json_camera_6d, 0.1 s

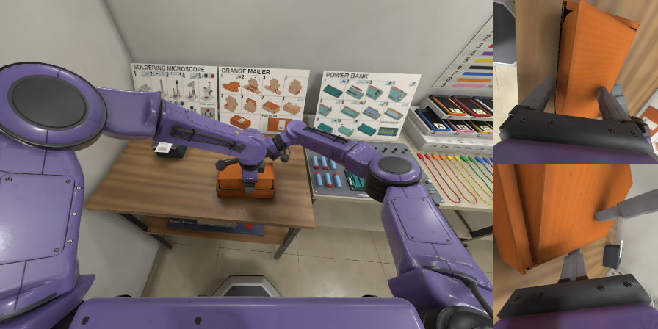R 20 -13 728, -79 52 32, -56 -40 -73, 0. L 9 50 629, 0 46 89, 0 -89 46, 85. Base. Head 0 52. Camera 1436, 0 -62 -78
{"right": {"position": [0.020, -0.013, 0.728], "rotation": [0.248, 0.759, -0.602, -0.558, -0.396, -0.729], "gripper": 0.000}, "left": {"position": [0.009, 0.050, 0.629], "rotation": [-1.000, -0.003, 0.001, 0.004, -0.886, 0.464], "gripper": 0.085}, "base": [0.000, 0.000, 0.000], "head": [0.000, 0.901]}

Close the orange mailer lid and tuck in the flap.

{"right": {"position": [0.021, -0.013, 0.728], "rotation": [0.249, 0.758, -0.602, -0.557, -0.397, -0.730], "gripper": 0.000}, "left": {"position": [0.009, 0.063, 0.639], "rotation": [-1.000, -0.010, 0.007, 0.012, -0.797, 0.604], "gripper": 0.084}, "base": [0.000, 0.000, 0.000], "head": [0.001, 0.900]}
